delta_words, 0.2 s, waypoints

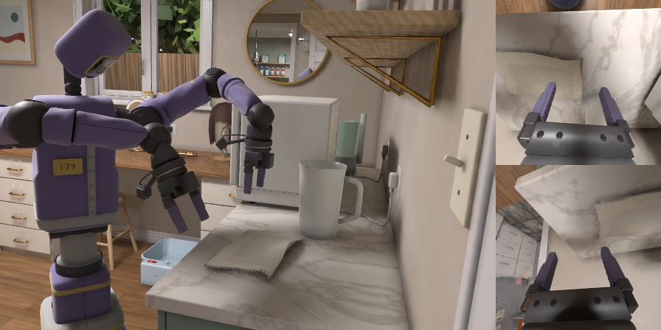R -98 278 761, 46 86 -21, 42 0 91, 68. L 27 267 1003, -5 100 2, 42 0 91, 68. Camera 1280, 1 21 98, 100 -4 0

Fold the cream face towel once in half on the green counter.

R left 3 up 9 near 1 tipaway 0 L left 2 up 6 near 2 tipaway 0
